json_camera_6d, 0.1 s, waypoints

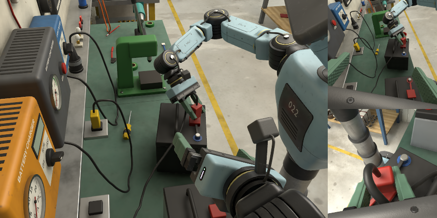R 117 14 1019, 53 85 3, -72 46 -52, 35. L 80 67 485, -21 -28 94, 92 26 28, 110. Camera 920, 0 -74 -67
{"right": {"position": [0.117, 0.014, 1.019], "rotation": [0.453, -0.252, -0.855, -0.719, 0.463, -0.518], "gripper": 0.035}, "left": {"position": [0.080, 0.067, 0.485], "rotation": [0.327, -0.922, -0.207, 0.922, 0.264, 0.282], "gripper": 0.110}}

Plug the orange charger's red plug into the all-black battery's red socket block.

{"right": {"position": [0.118, 0.017, 1.023], "rotation": [0.487, -0.270, -0.830, -0.663, 0.505, -0.553], "gripper": 0.001}, "left": {"position": [0.080, 0.067, 0.485], "rotation": [0.328, -0.922, -0.207, 0.922, 0.265, 0.281], "gripper": 0.110}}
